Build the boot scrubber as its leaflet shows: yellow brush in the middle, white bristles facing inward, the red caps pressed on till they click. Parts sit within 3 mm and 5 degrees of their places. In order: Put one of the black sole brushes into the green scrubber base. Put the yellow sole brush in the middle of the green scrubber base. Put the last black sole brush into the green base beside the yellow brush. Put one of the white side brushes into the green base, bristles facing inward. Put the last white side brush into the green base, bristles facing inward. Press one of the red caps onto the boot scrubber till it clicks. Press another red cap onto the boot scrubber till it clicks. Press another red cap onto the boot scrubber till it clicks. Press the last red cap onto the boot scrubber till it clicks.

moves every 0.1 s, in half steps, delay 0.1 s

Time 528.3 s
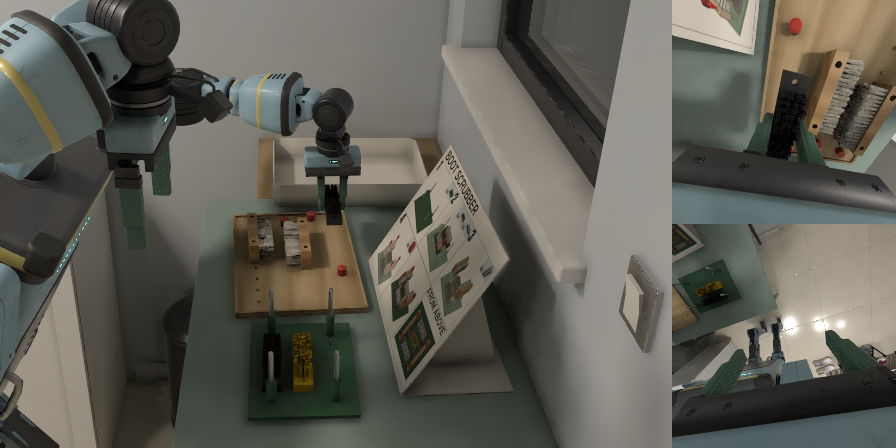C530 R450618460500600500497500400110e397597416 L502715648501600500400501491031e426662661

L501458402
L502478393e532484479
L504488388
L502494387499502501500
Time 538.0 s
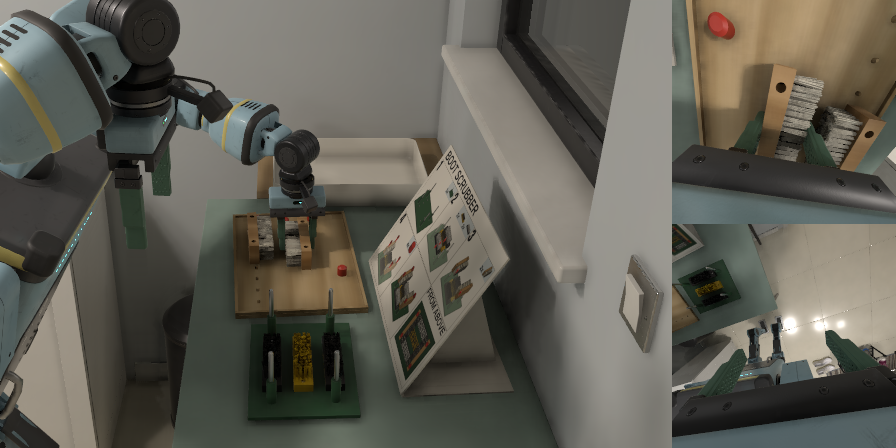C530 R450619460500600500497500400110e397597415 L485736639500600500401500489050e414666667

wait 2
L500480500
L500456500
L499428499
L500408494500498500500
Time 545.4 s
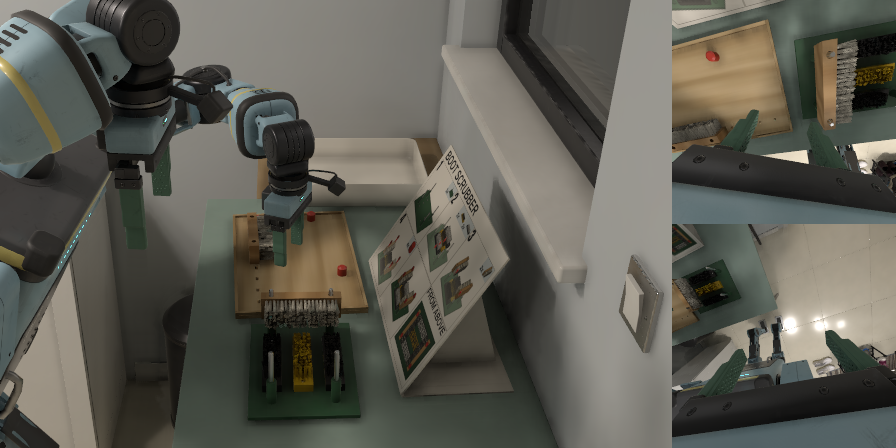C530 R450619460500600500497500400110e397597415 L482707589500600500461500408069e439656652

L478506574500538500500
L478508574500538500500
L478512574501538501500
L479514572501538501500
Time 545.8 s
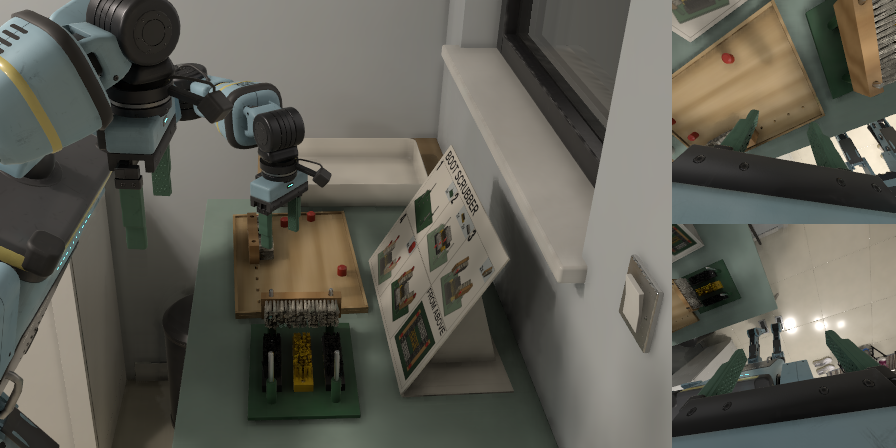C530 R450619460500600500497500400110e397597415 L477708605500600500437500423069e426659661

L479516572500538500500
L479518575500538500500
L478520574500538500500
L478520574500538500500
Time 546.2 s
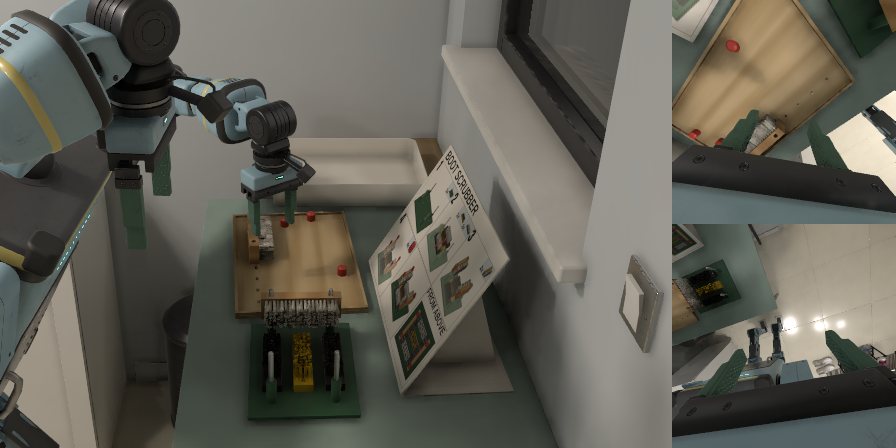C530 R450619460500600500497500400110e397597415 L473712621500600500418500443069e412662668

L478522574501538501500
L479524575501538501500
L479524572501538499500
L481522571501536499500
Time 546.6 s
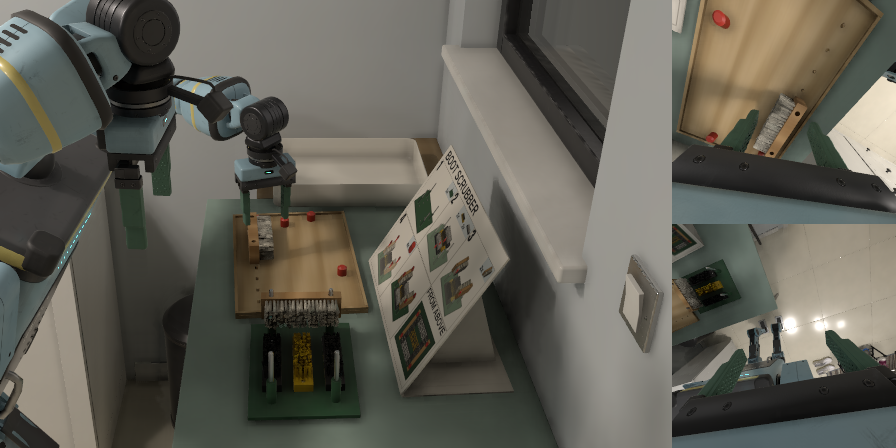C530 R450619460500600500497500400110e397597415 L468717637500600500405500469069e399663671

L482520561500532500500
L486516545500524500500
L492508528500516500500
L496504513
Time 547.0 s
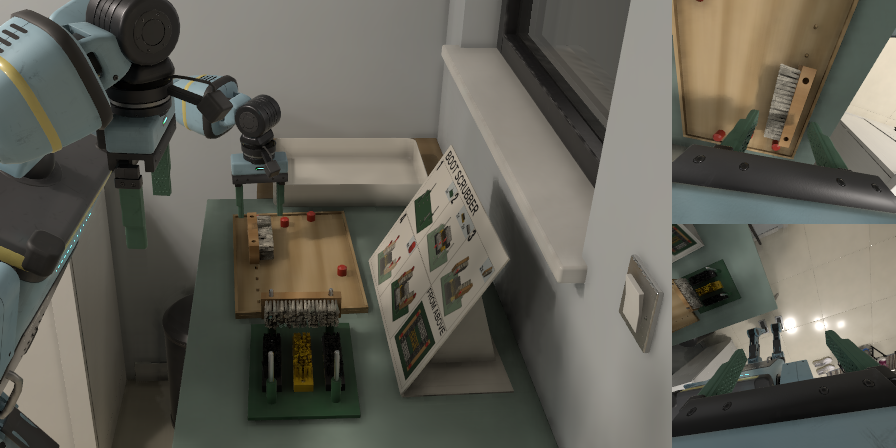C530 R450619460500600500497500400110e397597415 L465720647500600500401500487069e392663672

hold
L500500500
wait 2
L501512493
L501526487
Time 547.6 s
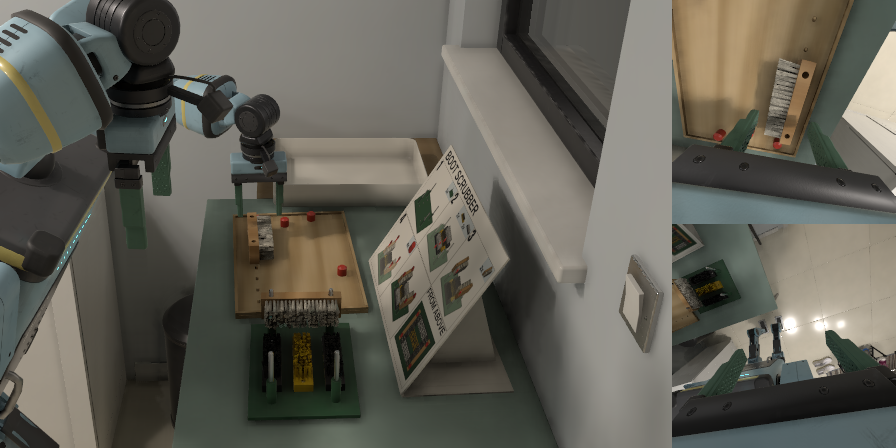C530 R450619460500600500497500400110e397597415 L465721647500600500401500488069e392663672

L503538486
L503542489
L501544493
L500538497
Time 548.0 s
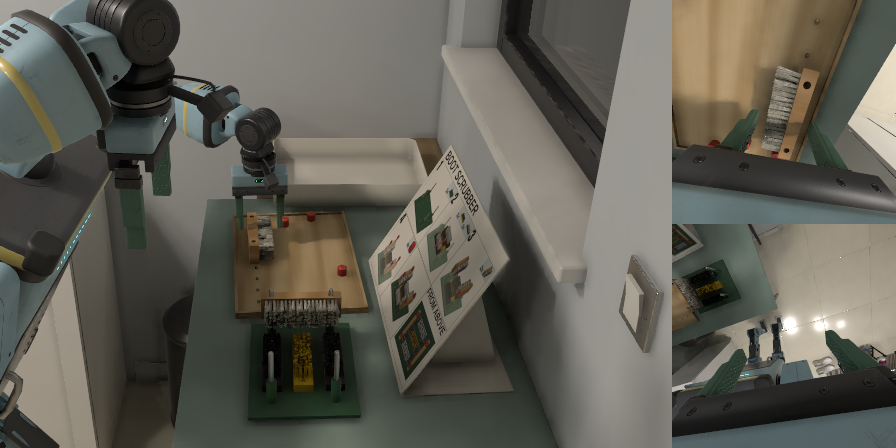C530 R450619460500600500497500400110e397597415 L465729644500600500401500488069e394664671

L499532499
L499524501
hold
L500504500
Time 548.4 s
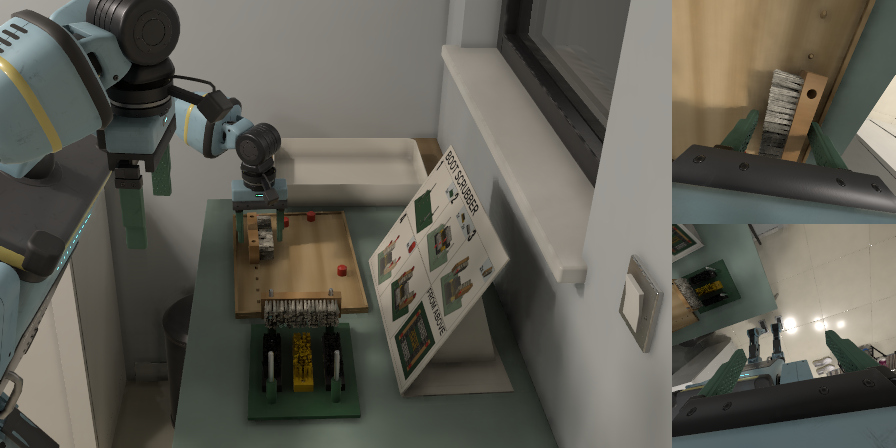C530 R450619460500600500497500400110e397597415 L465735644500600500401500488069e395665671

hold
L500500500500500500469
hold
hold
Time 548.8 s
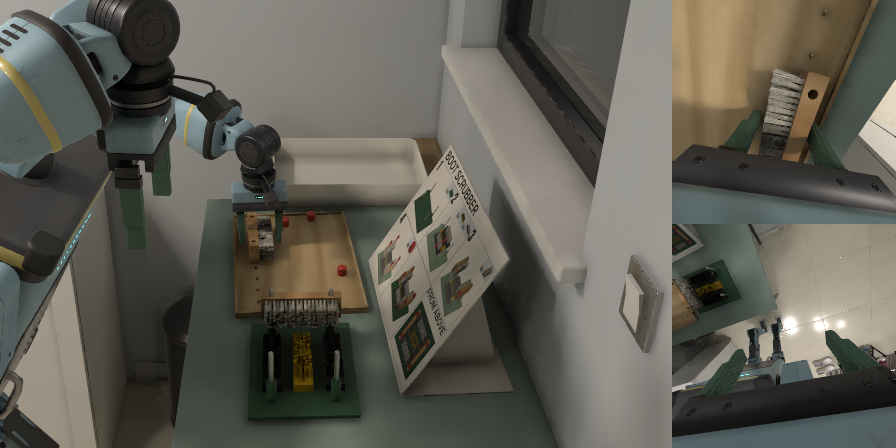C530 R450619460500600500497500400110e397597415 L465735644500600500401500488050e395665671

hold
hold
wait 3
L500480500
L500456500
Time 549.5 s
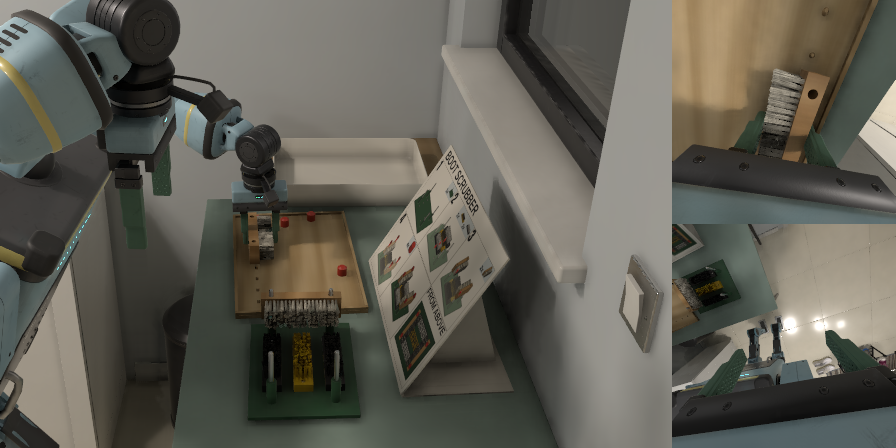C530 R450619460500600500497500400110e397597415 L465734644500600500401500488050e395665671

L500428497
L500410492500498500500
L506402477500490500500
L510406459501484501500
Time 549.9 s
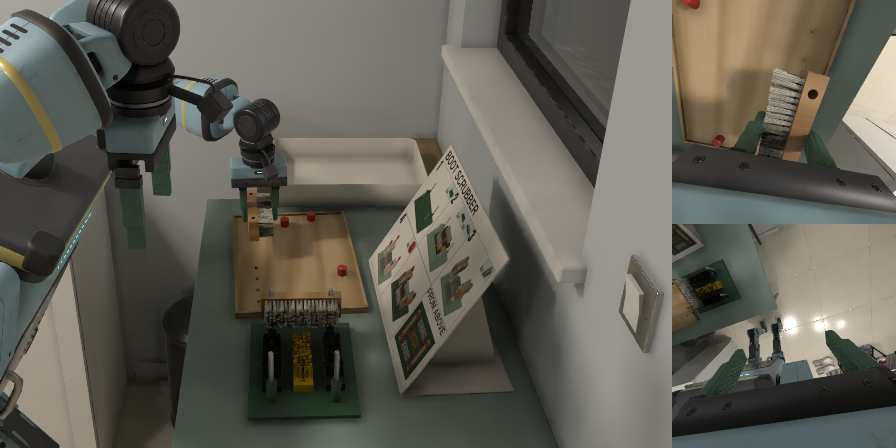C530 R450619460500600500497500400110e397597415 L466716642501600500401501484050e394663671

L515424436501476501500
L518446419500468500500
L519470409500464500500
L519486407499464501500e576492480
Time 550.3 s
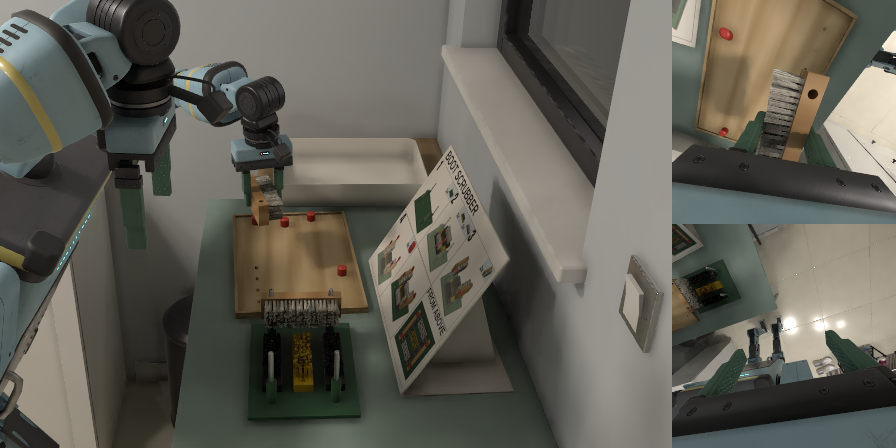C530 R450619460500600500497500400110e397597415 L469704626500600501407501463050e407662669

L522494407499462501500e575490476
L522494407499462499500
L521496408499462499500
L521496408500462500500
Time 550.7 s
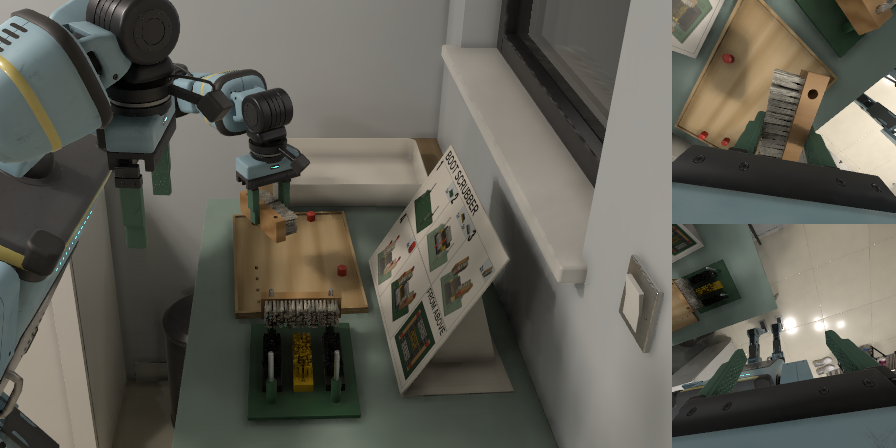C530 R450619460500600500497500400110e397597415 L474703606500600500421500439050e423661663

L521496408500462500500
L521498408499464499500e573488449
L521498408499464499500
L521496408499462499500
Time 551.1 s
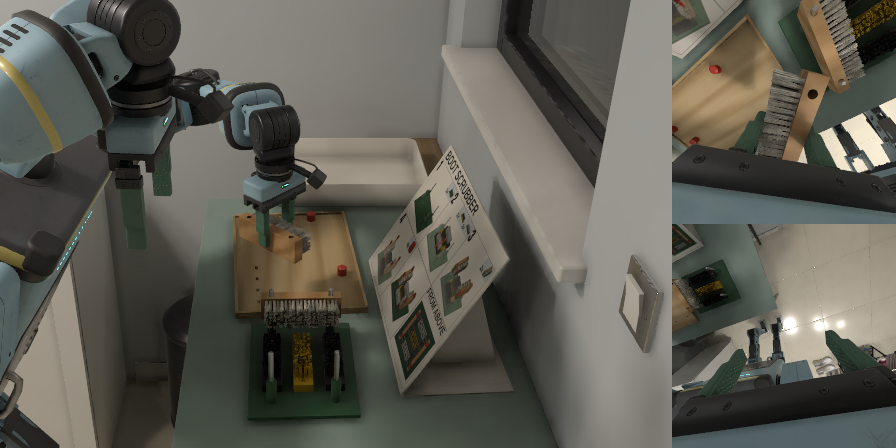C530 R450619460500600500497500400110e397597415 L478702586500600501440501420050e440659652

L519498407500462500500
L522500407500462500500
L522502407499462499500e558488425
L521500408499464499500
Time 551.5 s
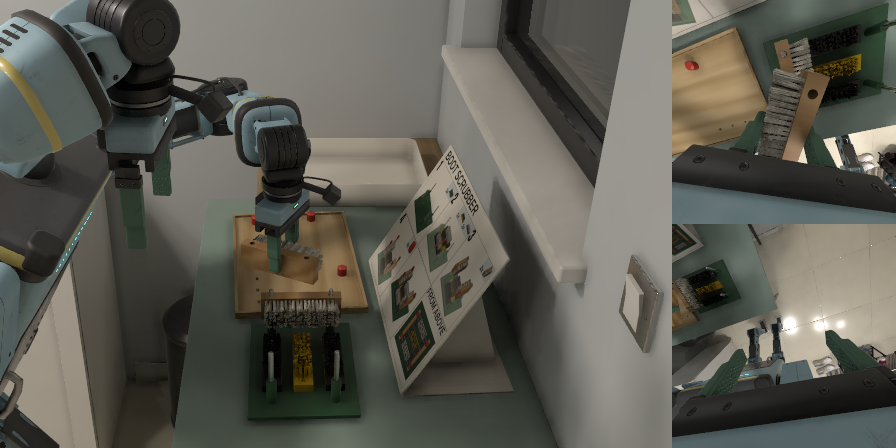C530 R450619460500600500497500400110e397597415 L482702569500600501462501408050e451658640

L521500408499464499500
L521502408499462499500
L519502409500464500500
L517502415499466501500
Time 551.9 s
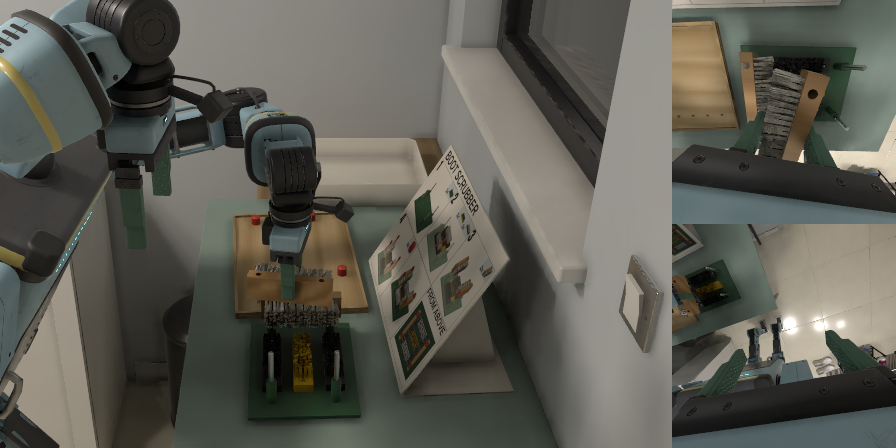C530 R450619460500600500497500400110e397597415 L487703546500600501492501400050e463656618

L514506435499474499500
L510510456499482499500e511496460
L506510480
L503504494
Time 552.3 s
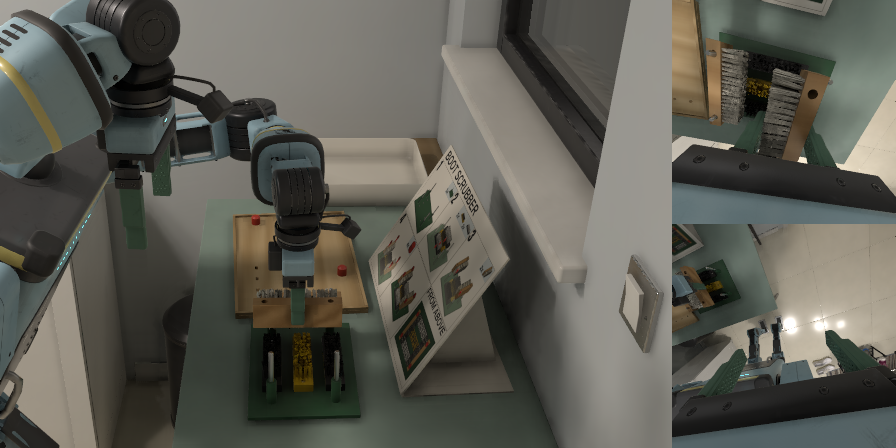C530 R450618460500600500497500400110e397597415 L489704536500600500507500400050e466656609

hold
hold
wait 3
L503504486
L507508470
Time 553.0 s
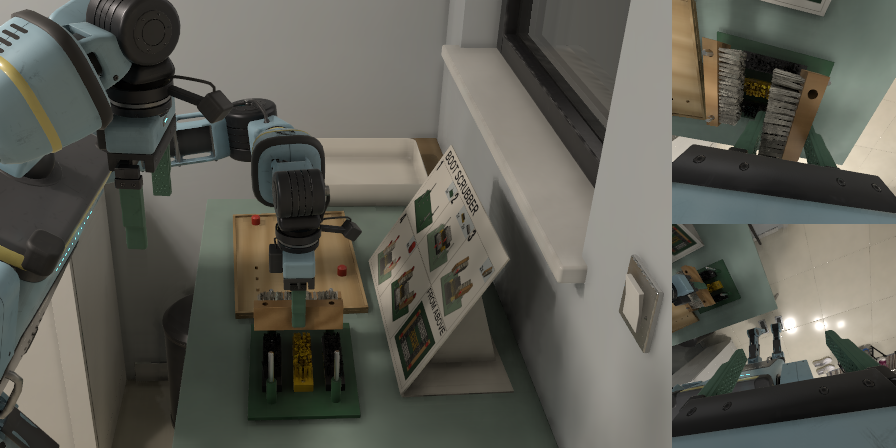C530 R450619460500600500497500400110e397597415 L490705536500600500506500400050e466656608

L510510459
L511510458
L510512470
L506514486
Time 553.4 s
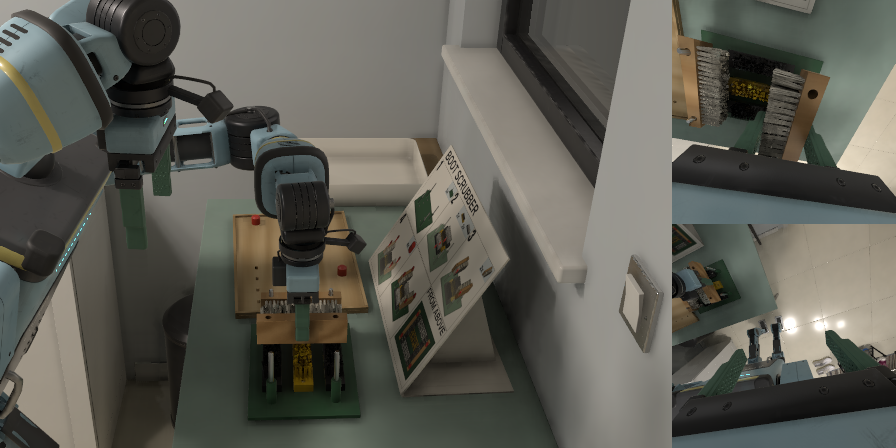C530 R450619460500600500497500400110e397597415 L492707527500600500506500400050e468658600

L501514496
L499512499
L500512500
L500512500
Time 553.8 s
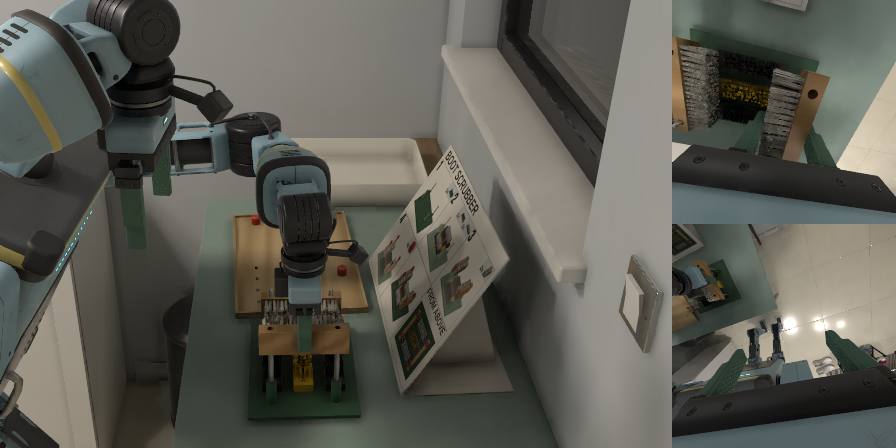C530 R450619460500600500497500400110e397597415 L492710526500600500506500400050e468659599

hold
hold
hold
L500518500
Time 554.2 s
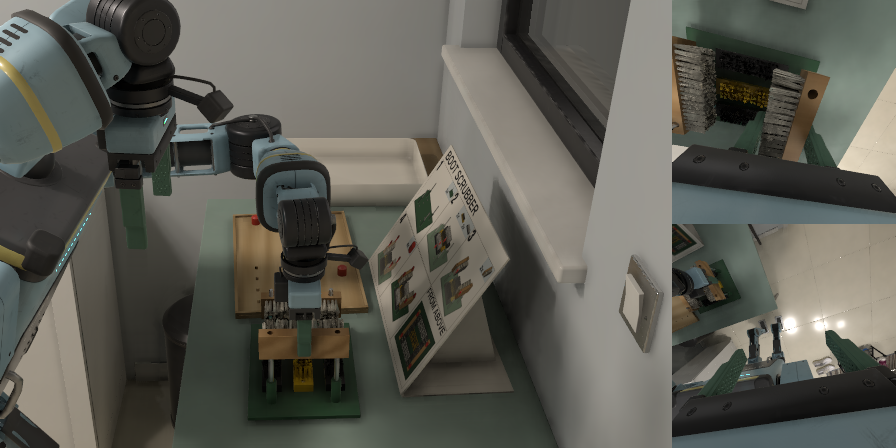C530 R450619460500600500497500400110e397597415 L492712526500600500506500400050e468660599

L500536500
L500550500
L500548500e500520500
L500540500e500514500
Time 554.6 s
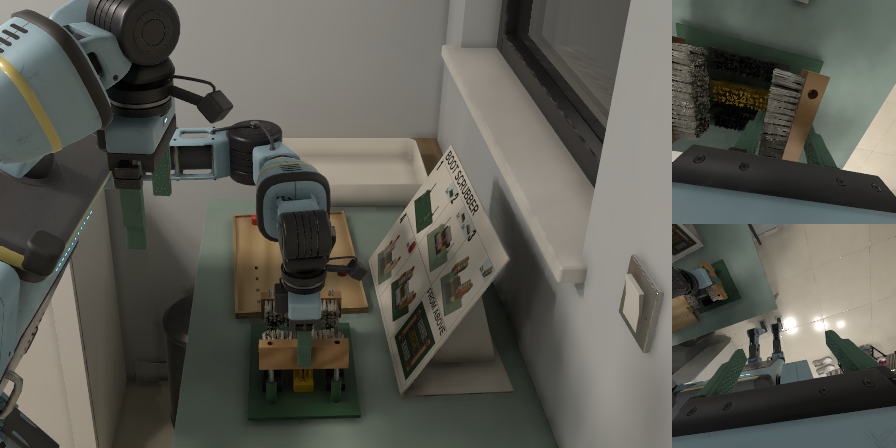C530 R450619460500600500497500400110e397597415 L492720526500600500506500400050e468665599

L500524500
L500512500
hold
hold
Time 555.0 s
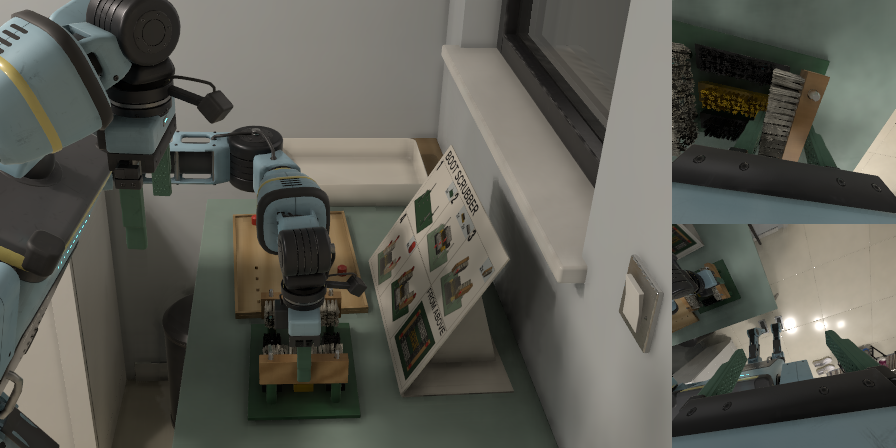C530 R450619460500600500497500400110e397597415 L492724526500600500506500400050e468666599

hold
L500504500500500500514
hold
hold
hold
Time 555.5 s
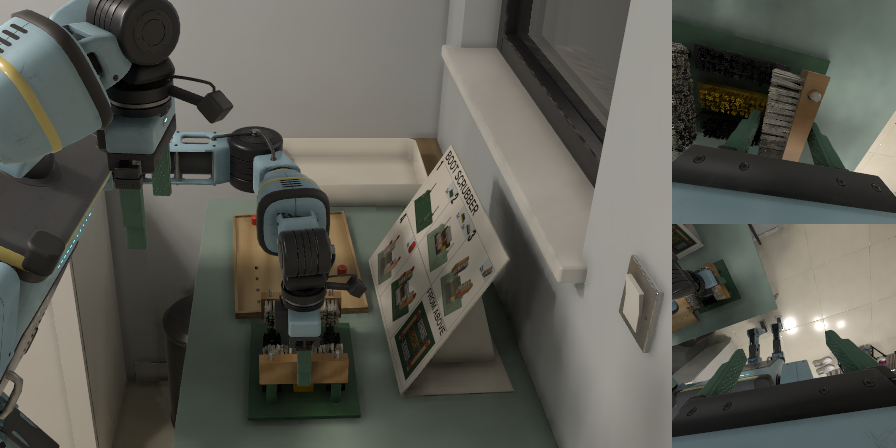C530 R450619460500600500497500400110e397597415 L492725526500600500506500400064e468666599

L500488500
L500468500
L501442504
L500420511500502500500
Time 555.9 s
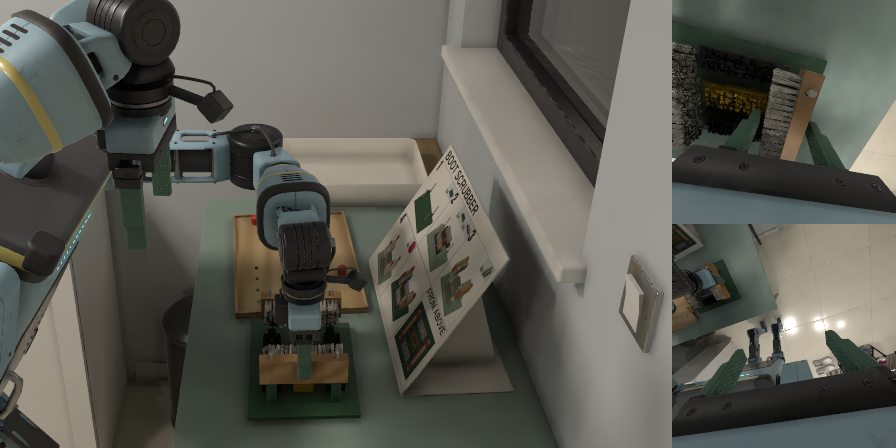C530 R450619460500600500497500400110e397597415 L492718527500600500506500400064e468663600

L499422538500510500473
L499446572500518500500e485468567
L499474598500524500500
L499492609501528501500
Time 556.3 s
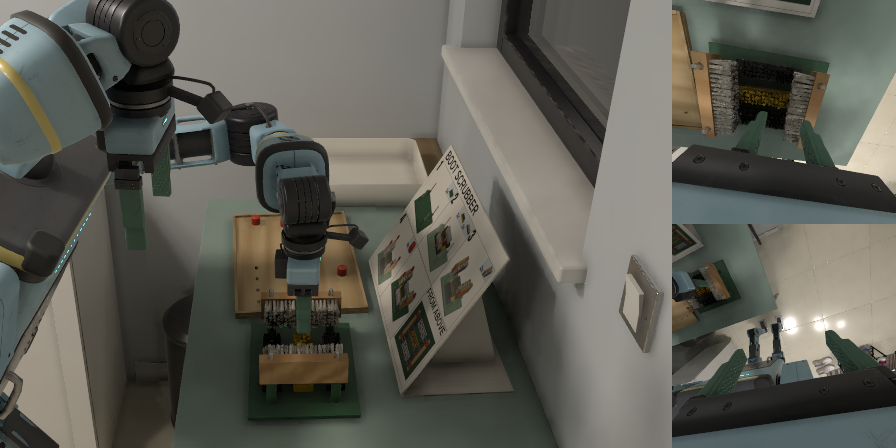C530 R450619460500600500497500400110e397597415 L492706540501600500494500400037e465657612

L499500612501528501500
L498502610501528501500
L499502609500528500500e452506588
L501504610500528500500e449500579
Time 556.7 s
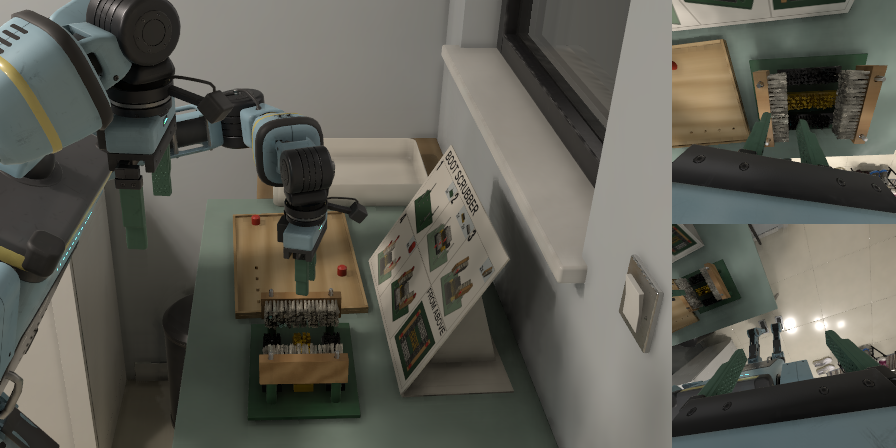C530 R450619460500600500497500400110e397597415 L492706564500600500473500404037e456659632

L499506609501528501500
L498506610501528501500
L498508610500528500500
L501508610500528500500
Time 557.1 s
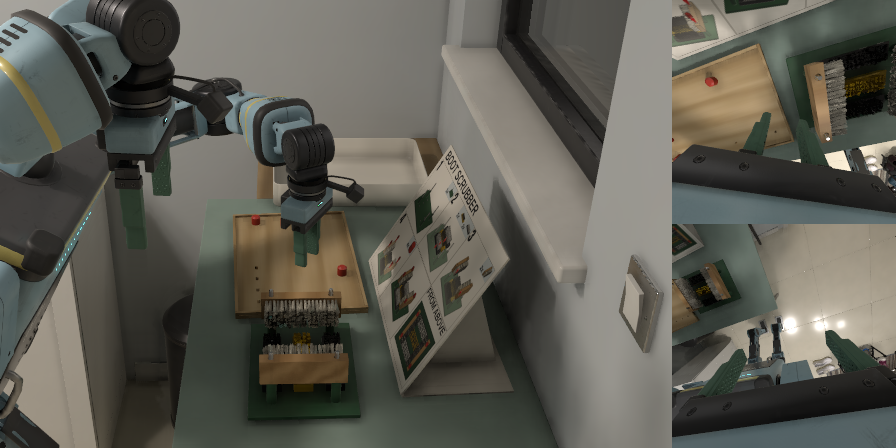C530 R450619460500600500497500400110e397597415 L492707588500600500454500411037e444660648

L501512610501528501500
L499514609503528500500e438500548
L499514609501528499500
L499514609500528500500
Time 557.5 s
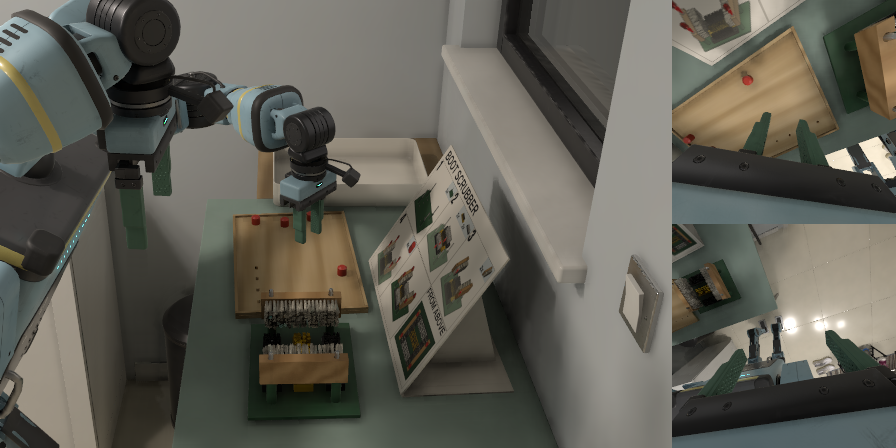C530 R450619460500600500497500400110e397597415 L491710612500600500436500423037e430661659

L499518609500528500500
L499520609500528500500
L499520609501528501500
L501522607501528499500
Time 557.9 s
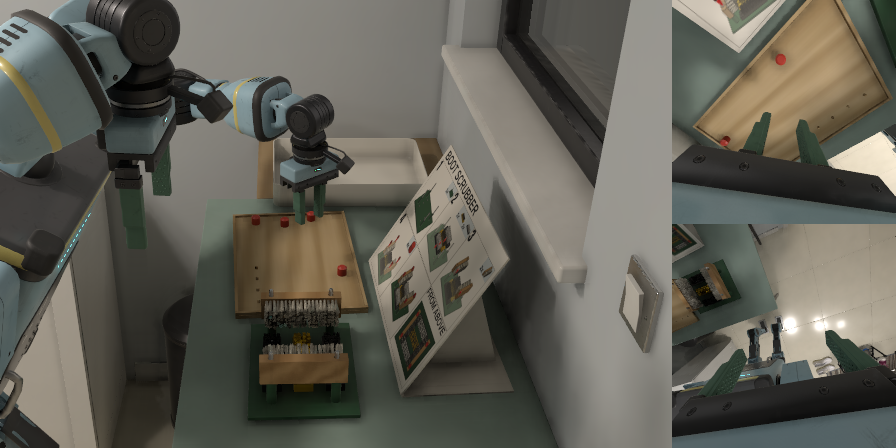C530 R450619460500600500497500400110e397597415 L491714633500600500423499436037e422663663

L499522606501528499500
L498524607500528500500
L499522606500526500500
L501522605501526499500
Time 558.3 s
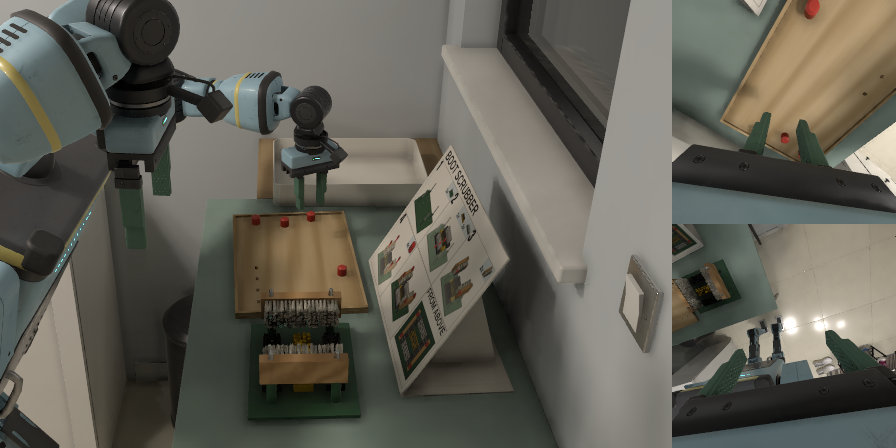C530 R450619460500600500497500400110e397597415 L491719658500600499411499455037e415665667

L499518589501524499500e497496503
L499514566501518499500
L502508541501510499500
L502504518
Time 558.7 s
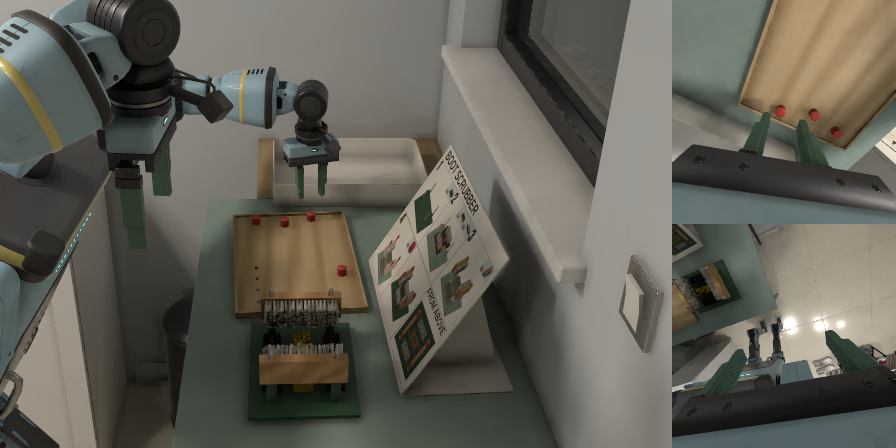C530 R450619460500600500497500400110e397597415 L491722674500600500406500467037e414665667

hold
L500500500
hold
hold
L500520500
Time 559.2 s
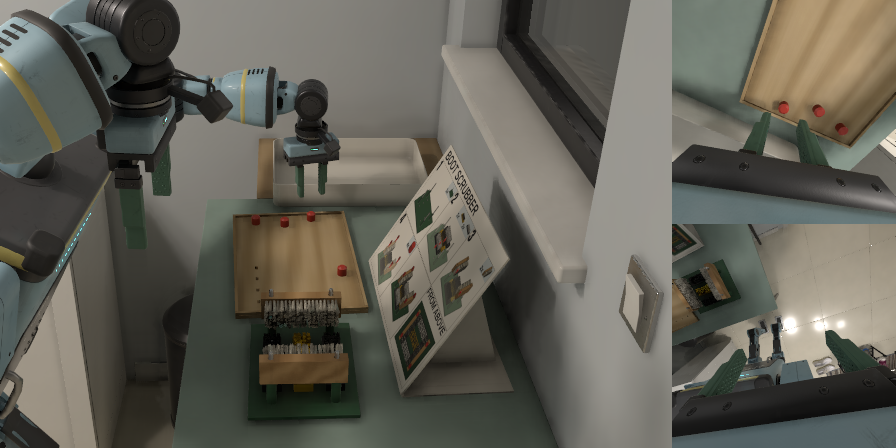C530 R450619460500600500497500400110e397597415 L491722674500600500405500467037e414665667

L503540500
L503554500
L500554500
L500546500500502500500
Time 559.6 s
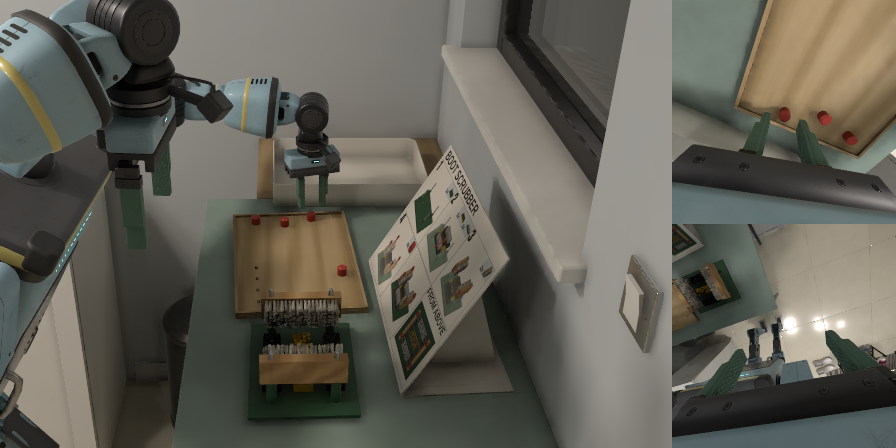C530 R450619460500600500497500400110e397597415 L491732674500600500405500467037e415667666

L500534500
L500518500500500500500
L500506500
hold
